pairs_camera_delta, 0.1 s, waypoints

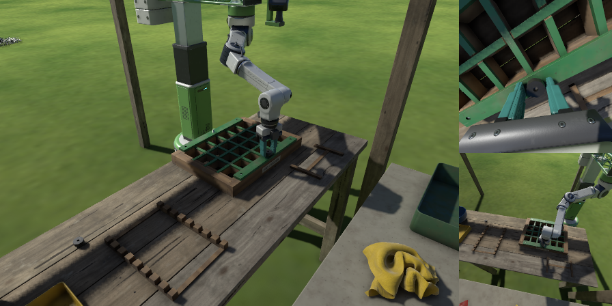R 161 -7 1262, 3 85 53, 88 -28 40, 39. Base. Camera 748, -2 -85 -53

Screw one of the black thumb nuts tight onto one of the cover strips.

position x=+0 y=+0 z=+0 rotation rx=-0.9 ry=-23.7 rz=-14.8 grip=+1 | base forward=+0 left=+1 turn_left=+0.0
